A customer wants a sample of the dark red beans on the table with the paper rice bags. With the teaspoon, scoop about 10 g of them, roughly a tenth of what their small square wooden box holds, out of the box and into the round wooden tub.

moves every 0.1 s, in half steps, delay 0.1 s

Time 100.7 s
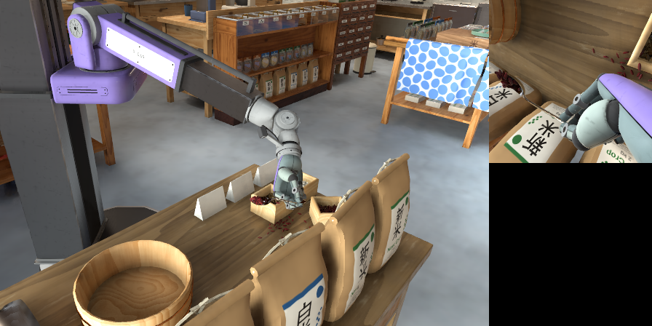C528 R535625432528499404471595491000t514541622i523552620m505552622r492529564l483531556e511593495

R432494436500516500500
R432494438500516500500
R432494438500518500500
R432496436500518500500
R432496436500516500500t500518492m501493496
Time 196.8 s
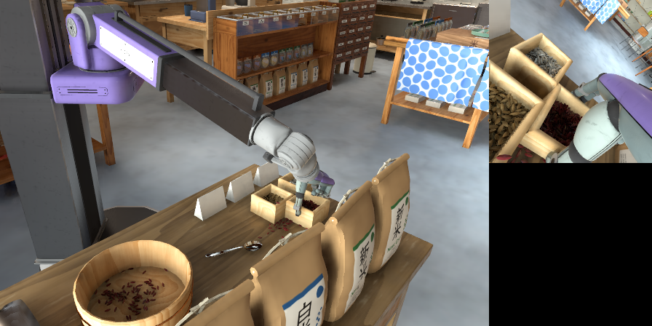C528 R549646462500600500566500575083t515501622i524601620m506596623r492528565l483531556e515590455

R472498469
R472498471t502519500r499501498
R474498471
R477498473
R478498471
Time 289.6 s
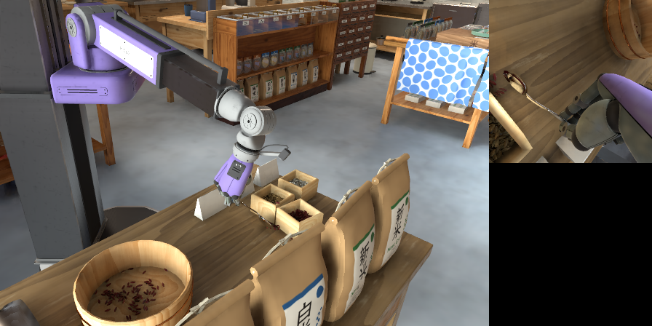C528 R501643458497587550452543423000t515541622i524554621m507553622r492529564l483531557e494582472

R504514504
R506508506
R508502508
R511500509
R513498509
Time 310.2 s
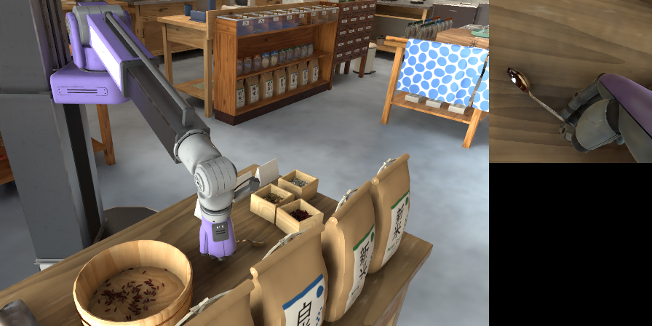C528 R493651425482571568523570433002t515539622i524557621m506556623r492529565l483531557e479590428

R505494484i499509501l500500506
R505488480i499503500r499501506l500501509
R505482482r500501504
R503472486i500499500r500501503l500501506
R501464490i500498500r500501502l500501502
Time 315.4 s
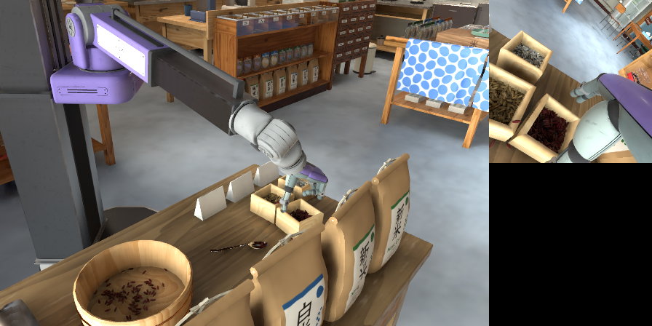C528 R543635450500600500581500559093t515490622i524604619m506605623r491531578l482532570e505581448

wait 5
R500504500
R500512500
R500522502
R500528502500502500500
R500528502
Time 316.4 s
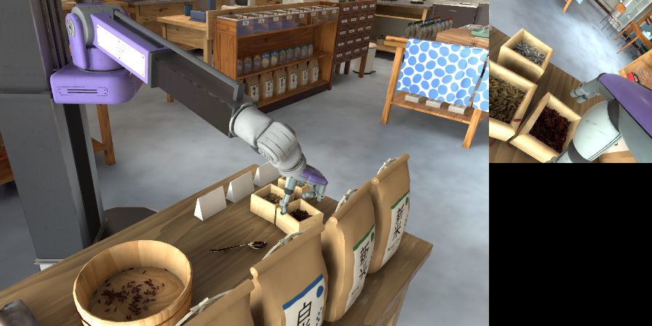C528 R543637450500600500581500559093t515490622i524604619m506605623r491531578l482532570e505583448

R500526502
R500522502
R500520502
R498516500
R498512500
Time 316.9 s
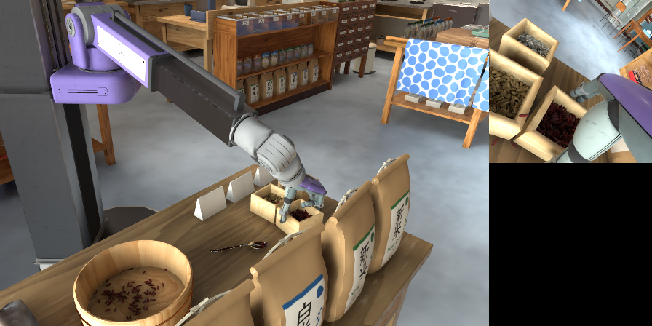C528 R543644450500600500581500558093t515490622i524604619m506605623r491531578l482532570e505589448

hold
hold
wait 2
Rt500503500i500497501m500496500
Rt500505500i500495502m500495500
Ri500499500
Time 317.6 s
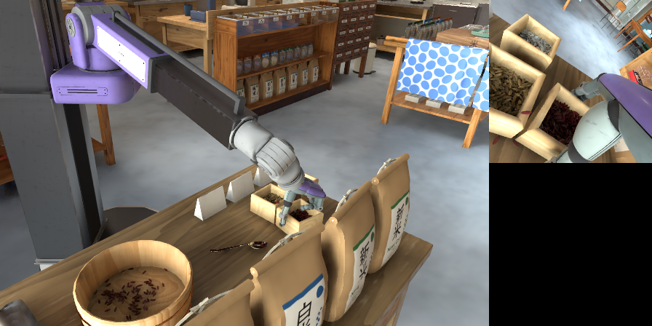C528 R543646450500600500581500558093t515491622i524604619m506605623r491531578l482532570e505590448

Rt500504500i500501500m500496500
Rt500504500m500496500
Rm500496500
Rt500504500i500501500m500496500
Rt500504500m500496500
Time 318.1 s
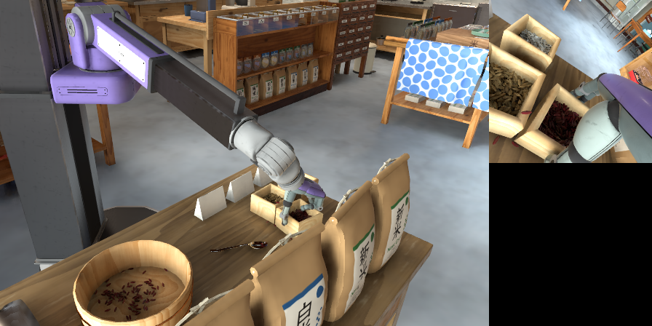C528 R543646450500600500581500558088t515497622i524603619m506598623r491531578l482532570e505590448

Rt500499500m500496500
Rt500505501i500497501m500498500r500500499
Rt500513501i500493502m500494500r500499496l501499497
Rt501521500i500491502m500492500l501499496
Rm500491500r500499496l502499496
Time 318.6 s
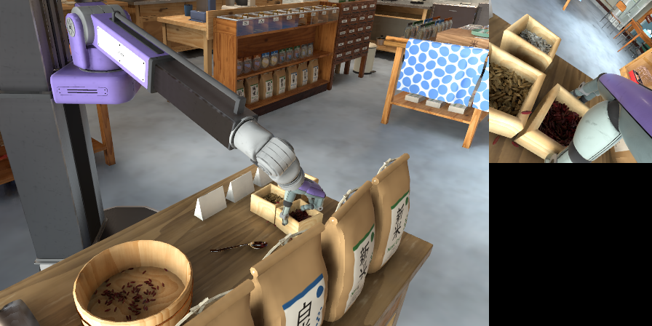C528 R543646450500600500581500558085t515498622i524602620m506596623r491531578l482532570e505590448

Rm500490500r500499496l502500496
Rt500518500r500499496l501500496
Rr500499496l501499496
Rr500499496l500499496
Rr500499496l500500496
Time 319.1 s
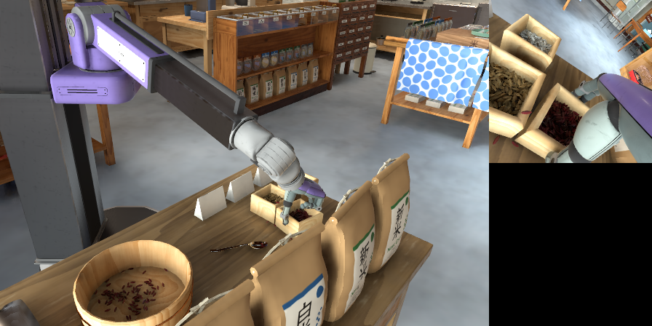C528 R543646450500600500581500558082t515500623i524599620m506596623r492530572l484531562e505590448

hold
R500498502r500499496l500500498
R504498504500502500500
R510498505500504500500r500500496
R521498509500506498500
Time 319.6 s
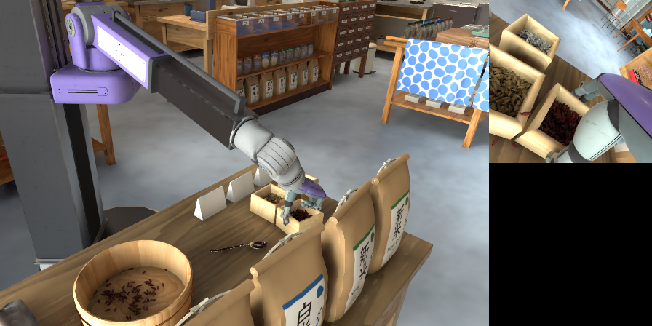C528 R543646450500600500582500558082t515500623i524599620m506596623r492528567l483530558e505590448

R531498512500510498500
R541498516500520498500
R547498517500528500500
R547498517500534500500
R545498518500536498500
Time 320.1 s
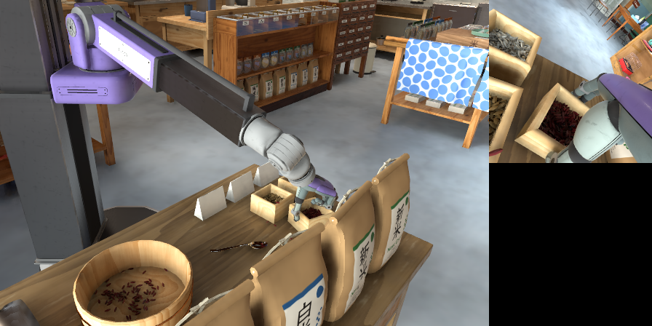C528 R552646453500600500589500545082t515500622i524599620m506596623r492528565l483531557e510590453

R543498518500538498500
R541498518498536498500
R541498518498534498500
R535498514500530498500
R527498511500524500500
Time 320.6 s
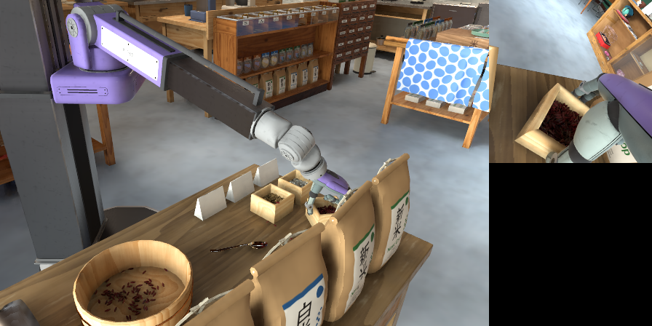C528 R563646457500600500599500516082t515500622i524599620m506596623r492528565l483530557e516590463

R516498507500516500500
R508498506
R502498502500504498500
R500498500t502518500i499495502r500501497l501501500
hold
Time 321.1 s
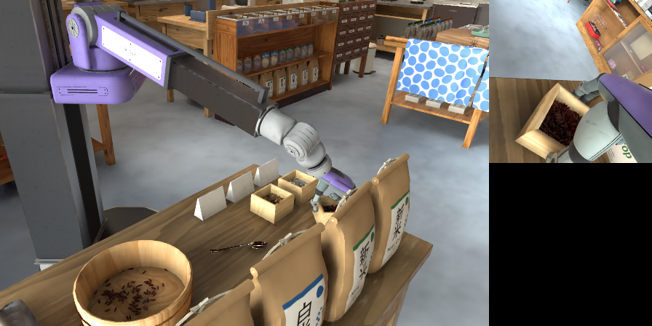C528 R566646458500600500600500506082t515500622i524599620m506596623r492528565l483531557e519590468

hold
hold
Rt501511500i500496501m500494500r500500499
Rt500502500i500499500m500499500r500499500l500500501
Rt500499500i500501500m500501500r500500501l500499500
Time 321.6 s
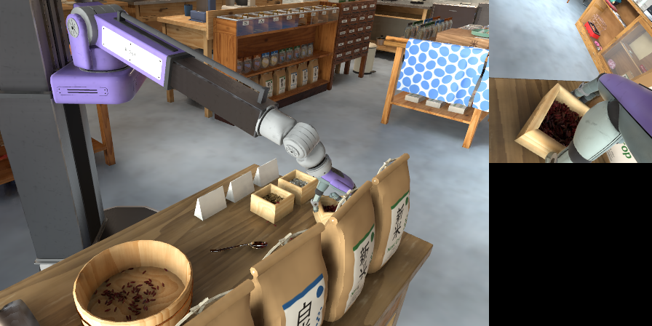C528 R566646458500600500600500506085t515499622i524601620m506596623r492529565l483531556e519590468

Rr499500500l500499500
Ri500501499m500501500r500500499l501500500
Rt500499500m500501500r500500499l500501500
Rt500496500i500502499m500504500
Rt500492500m500508500r500501505l500500502
Rt500494500r499501506l500500509
Rl500500511
Rt500499500r499502508l499501510
Rr500502506
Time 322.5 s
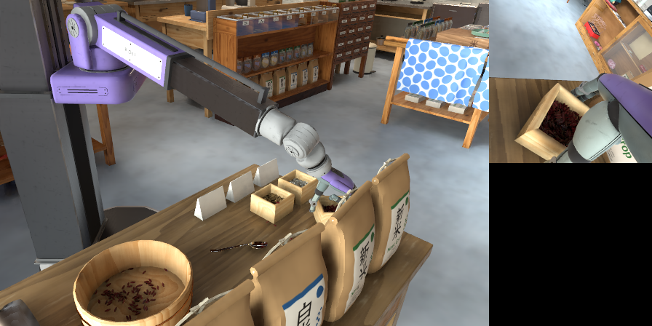C528 R566646458500600500600500506093t515491622i524604619m506605623r492530571l483531563e519590468

Rr500501503l500501505
Rr500500502
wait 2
R498496500
R498490500
R498478500
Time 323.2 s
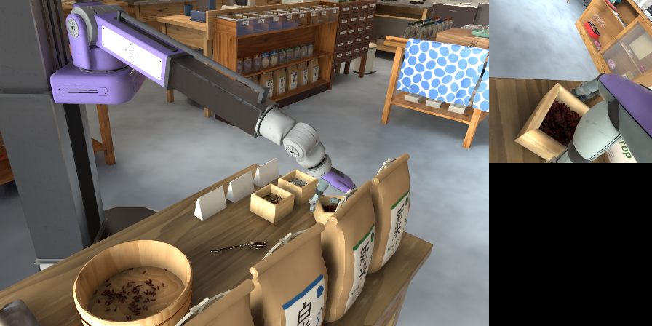C528 R566646458500600500600500506093t515490622i524604619m506605623r491531578l482532570e519590468

R498462502
R496448504
R493438510498502498500
R485434519498506494500
R474438535495510488500
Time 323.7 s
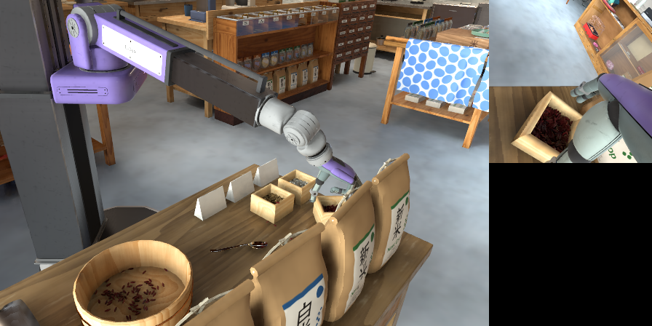C528 R566637459501600499600499505093t515490622i524604619m506605623r491531578l482532570e518582469

R463442548495512484500
R457444556495514482500
R455444561495516482500
R453444563493518480500
R453442563493516480500
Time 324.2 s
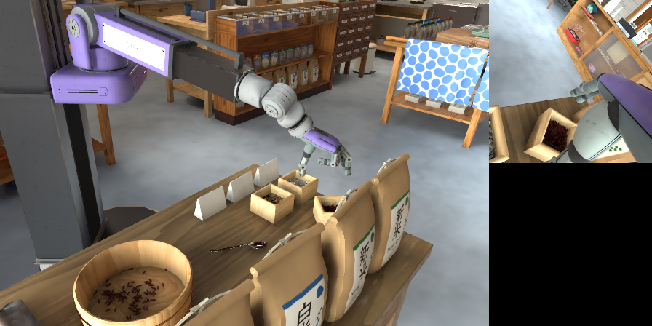C528 R558623470513599495599487495093t515490622i524604619m506605623r491531578l482532570e503573484

R453442561493516480500
R457446558493516482500
R466462544495512486500
R479476527498506492500
hold
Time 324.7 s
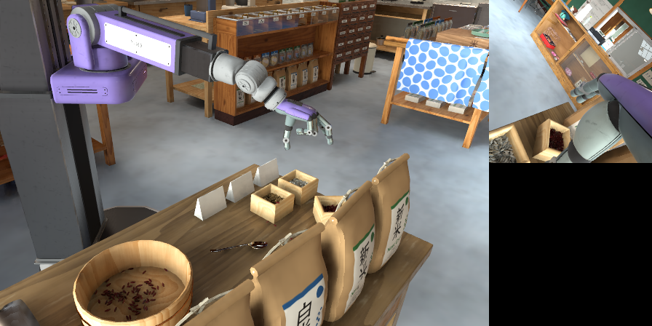C528 R548611483526596487595472484093t515490622i524604619m506605623r491531578l482532570e486567504

R498496502
hold
hold
hold
hold
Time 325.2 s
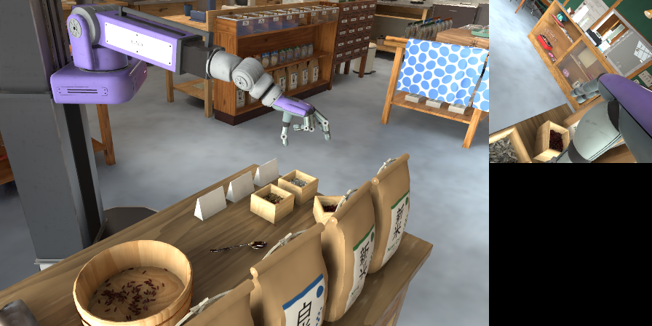C528 R547609485527595486594470483093t515490622i524604619m506605623r491531578l482532570e485566506

hold
R498500500
hold
hold
hold
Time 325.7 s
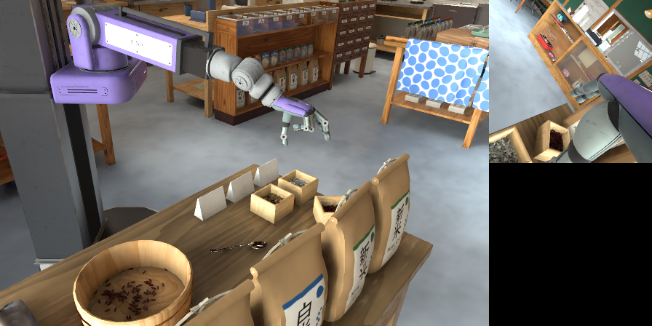C528 R547609485527595486594470483093t515490622i524604619m506605623r491531578l482532570e485566506

hold
hold
hold
hold
hold
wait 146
done
